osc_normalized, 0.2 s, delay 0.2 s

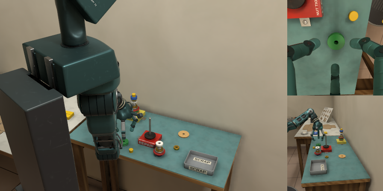R 395 295 71, 0 0 -100, -98 20 0, 63, tips 0 -40 153, 34 20 153, -34 20 152. Base. Camera -330 -638 949, 59 64 -50, 73 -68 -2

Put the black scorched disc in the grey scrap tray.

[0.167, -0.123, 0.193, 0.010, -0.002, -0.016, 0.12, 0.000, 0.000, 0.000, 0.000, 0.000, 0.000, 0.000, 0.000, 0.000, 0.000, 0.000, 0.000]
